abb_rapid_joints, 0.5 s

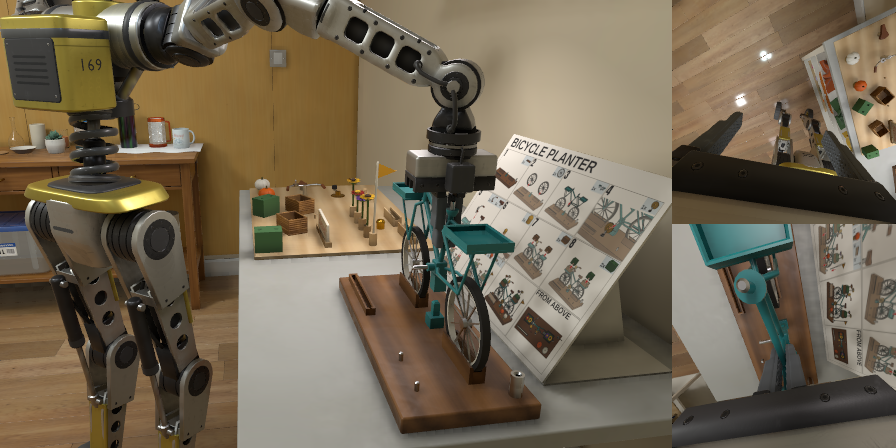R joints 64 121 -116 53 135 -64 -120, -50 -746 164, 2 2 -100, 60 -80 0, 7. L joints 122 53 -97 117 116 -98 65, 354 196 382, 0 0 -100, 0 -100 0, 110. Torso joints 485. Base. Camera -742 -933 404, 85 44 -30, 46 -89 1
T_ROB_R: MoveAbsJ [64.2,121.0,-115.9,53.4,135.0,-64.2,-119.6], vmax, fine, tool0;
T_ROB_R: g_MoveTo 7.2;
T_ROB_L: MoveAbsJ [122.2,52.5,-96.6,116.9,116.1,-98.1,65.2], vmax, fine, tool0;
T_ROB_L: g_MoveTo 110.0;
Set_torso [484.7];
Set_base [0.0,0.0,0.0];

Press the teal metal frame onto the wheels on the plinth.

T_ROB_R: MoveAbsJ [66.1,120.2,-118.2,53.0,134.9,-62.8,-119.4], vmax, fine, tool0;
T_ROB_R: g_MoveTo 0.2;
T_ROB_L: MoveAbsJ [122.1,52.5,-96.6,116.9,116.0,-98.1,65.2], vmax, fine, tool0;
